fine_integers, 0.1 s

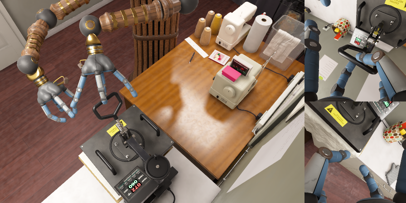R 815 -489 1195, 53 47 -71, 66 -75 0, 41, tips 0 -31 179, 146 0 158, 0 30 179, -146 0 158. L 858 -284 1380, 74 9 -67, -66 -9 -75, 9, tips 0 16 178, 122 0 175, -2 -13 178, -123 0 174. Camera 1351 -124 2146, -52 3 -85, 7 100 0
81473,-48910,119530,-25035,-9446,-10405,4082,0,-3063,17899,14596,2,15766,-35,2979,17917,-14597,2,15753,85807,-28447,138031,-18154,15915,-7167,917,0,1556,17838,12231,1,17514,-182,-1321,17782,-12305,0,17397

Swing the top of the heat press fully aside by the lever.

81365,-48760,119664,-25039,-9461,-10415,4490,0,-3278,17901,14624,2,15741,-35,3230,17932,-14530,2,15759,83386,-24784,138497,-17822,16453,-7323,0,-100,-818,16247,12870,1,17032,292,1810,15469,-11895,0,17547
